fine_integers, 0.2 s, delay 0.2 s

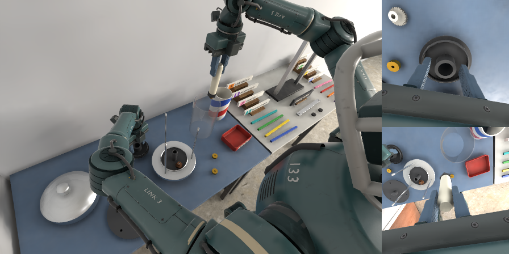R 486 -85 420, 0 0 -100, -1 -100 0, 25. L 587 189 53, 1 0 -100, 35 -94 0, 52. Base. Camera 122 315 766, 47 -43 -77, -56 -82 11
48630,-8530,42013,-31399,163,-70,2468,58745,18912,5302,-30911,-5560,-97,5202,0,0,0

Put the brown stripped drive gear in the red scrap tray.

48593,-8542,42015,-31400,162,-76,1479,57804,19391,13593,-30902,-4767,-1373,2802,1,0,1
